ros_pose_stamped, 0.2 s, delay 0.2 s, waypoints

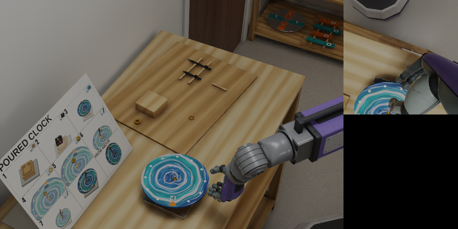R 527 253 135, 72 -49 -49, -41 27 -87, 29, tips 15 27 122, 21 72 123, 4 68 123, -13 69 119, -27 70 108. Base. Camera 390 1247 1369, 18 -69 -70, -96 -27 1
pose: {position: {x: 0.5268, y: 0.2525, z: 0.1354}, orientation: {x: -0.407, y: 0.762, z: -0.446, w: 0.235}}
gripper: {position: 0.0285}
thumb: {thumb_x: 0.0151, thumb_y: 0.0268, thumb_z: 0.1219}
index: {index_x: 0.0207, index_y: 0.0722, index_z: 0.1230}
middle: {middle_x: 0.0040, middle_y: 0.0684, middle_z: 0.1226}
ring: {ring_x: -0.0127, ring_y: 0.0686, ring_z: 0.1195}
little: {little_x: -0.0275, little_y: 0.0701, little_z: 0.1080}
base: {forward: 0.0000, left: 0.0000, turn_left: 0.000}

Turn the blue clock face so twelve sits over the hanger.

pose: {position: {x: 0.5884, y: 0.2443, z: 0.1406}, orientation: {x: -0.453, y: 0.856, z: -0.220, w: 0.117}}
gripper: {position: 0.0583}
thumb: {thumb_x: 0.0149, thumb_y: 0.0101, thumb_z: 0.1220}
index: {index_x: 0.0210, index_y: 0.0892, index_z: 0.1226}
middle: {middle_x: 0.0039, middle_y: 0.0846, middle_z: 0.1227}
ring: {ring_x: -0.0127, ring_y: 0.0850, ring_z: 0.1194}
little: {little_x: -0.0274, little_y: 0.0861, little_z: 0.1051}
base: {forward: 0.0001, left: 0.0002, turn_left: 0.000}
